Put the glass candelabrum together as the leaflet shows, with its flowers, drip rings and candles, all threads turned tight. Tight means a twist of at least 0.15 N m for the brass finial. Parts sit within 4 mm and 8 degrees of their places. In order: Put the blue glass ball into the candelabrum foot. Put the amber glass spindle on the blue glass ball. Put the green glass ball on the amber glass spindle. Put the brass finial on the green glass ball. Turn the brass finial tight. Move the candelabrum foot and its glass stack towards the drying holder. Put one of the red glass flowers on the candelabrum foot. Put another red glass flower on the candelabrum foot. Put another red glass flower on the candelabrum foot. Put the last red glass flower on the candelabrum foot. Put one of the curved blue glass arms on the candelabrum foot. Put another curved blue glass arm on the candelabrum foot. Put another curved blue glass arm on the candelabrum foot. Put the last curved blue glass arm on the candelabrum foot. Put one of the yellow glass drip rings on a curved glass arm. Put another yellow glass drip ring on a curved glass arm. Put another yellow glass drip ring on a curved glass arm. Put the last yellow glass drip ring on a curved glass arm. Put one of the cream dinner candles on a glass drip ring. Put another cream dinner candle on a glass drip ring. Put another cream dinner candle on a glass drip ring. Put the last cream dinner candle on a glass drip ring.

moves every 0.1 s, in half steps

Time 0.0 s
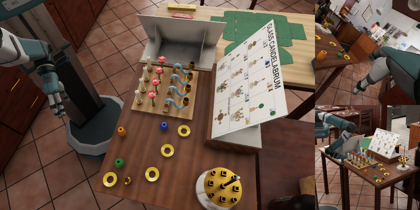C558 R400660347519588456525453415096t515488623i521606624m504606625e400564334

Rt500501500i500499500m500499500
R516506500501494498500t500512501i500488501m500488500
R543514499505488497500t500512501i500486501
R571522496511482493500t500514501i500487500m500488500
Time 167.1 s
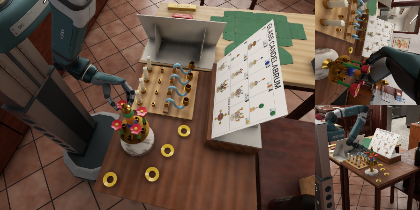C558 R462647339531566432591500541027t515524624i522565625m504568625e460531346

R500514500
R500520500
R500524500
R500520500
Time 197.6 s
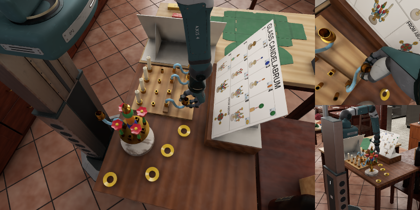C558 R522680362441580513578560483023t515528624i524566625m506567625e503537359

R500476500
R500468500
R500468500m500495498
R501466498t501506498
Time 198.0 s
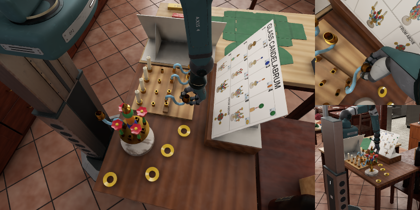C558 R522674362441580513578560483021t515529624i523565625m506566625e502531359

R501466498t501506498i500496499
R500470500t501506498
R499478502t501507499i499495499m500495499
R500488500i499495499
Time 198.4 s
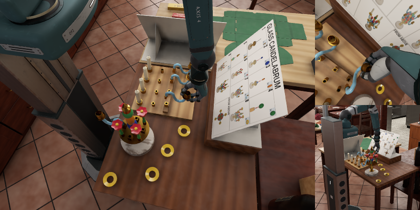C558 R522668362441580513578560483020t515530624i524564625m506566625e501525359

hold
Rm500495498
hold
hold
R479490513500482500500
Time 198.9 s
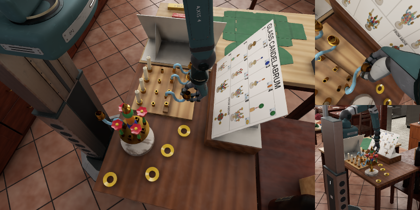C558 R522668362441580512578560484019t516530624i524564625m506565625e501525359

R457482527500462497500
R443478528500448497500
R438476522500442497500
R440476513500438497500
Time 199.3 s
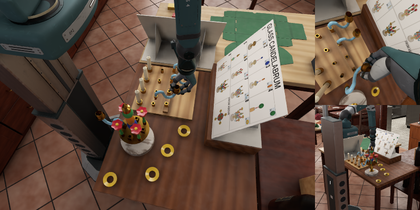C558 R510663366443581488580558516019t516530624i524564625m506565625e499518364

R442478507498438496500
R442478504498440496500
R443478500497440497500
R441480496497438497500
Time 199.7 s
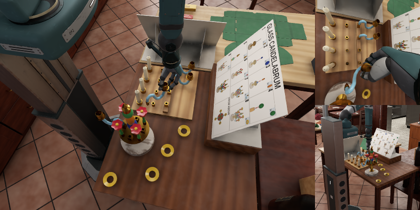C558 R498658366458583463567556549019t516530624i524564625m506565625e497511368

R441480493497438497500
R436480489497440497500t500506498
R433480484495442496500
R430484478495446496500
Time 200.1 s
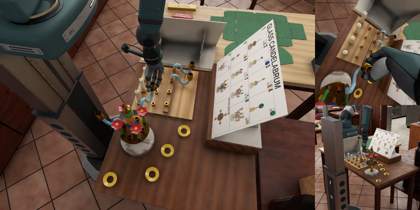C558 R485654362481582446541556572019t515530624i524564625m506565625e495507369

R432488475496454499500
R450498479497470500500
R470508486498484499500
R487508494
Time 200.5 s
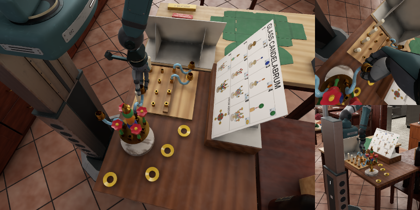C558 R476654359494581442527558577019t515530623i524564625m506565625e496508366

R494502498
hold
hold
hold
R501500498
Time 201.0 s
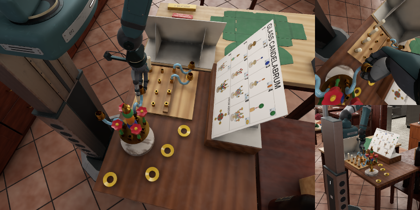C558 R476654359493581442527558577019t515530623i524564625m506565625e496509366

hold
R501500498
hold
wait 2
R500504497
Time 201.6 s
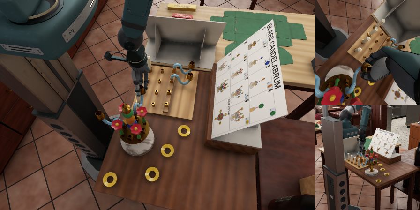C558 R476654359493581442527558577019t515530623i524564625m506565625e496509365

R500508497
R501510498
R501512498
R500512500
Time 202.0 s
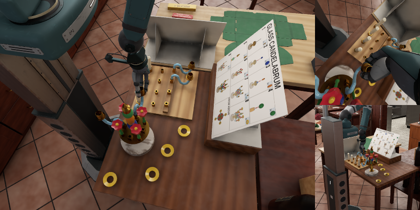C558 R476657358493581442527558577019t515530623i524564625m506565625e497512365

R500510500
R500506500
Rt499506499
hold
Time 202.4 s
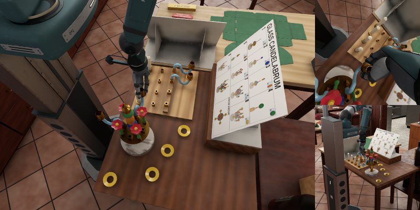C558 R476658358493581442527558577019t515530624i524564625m506565625e498513365

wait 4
R500498500
hold
hold
hold
Rt500504499i500497499m500496498
Rt500503500i500498500m500497499
Rt500502500i500499500
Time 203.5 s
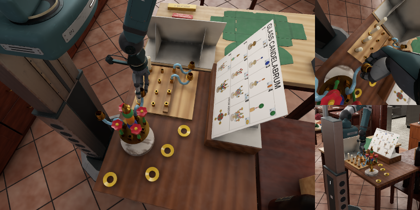C558 R476658358493581442527558577020t515529624i524564625m506565625e498513365

Rt501501500m500498499
R500498497
R498500493500502500500m500498499
R499502492500504500500m500499500
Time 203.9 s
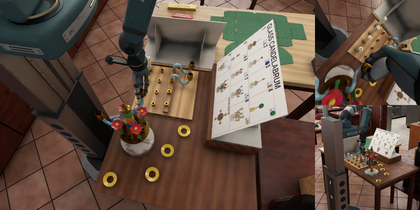C558 R476658358492581442528558577021t515528624i524564625m506565625e498513364

R499504492500504500500t500501500i500500499
R499506494
R500510497i500499500
hold
